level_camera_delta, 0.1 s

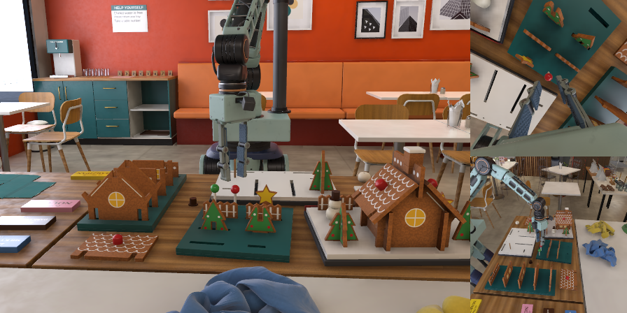R -6 272 968, 1 100 -1, -76 0 -65, 38. Base. Camera 382, 0 24 97, 100 1 0

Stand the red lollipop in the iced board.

R501501498500500500500 B501501500
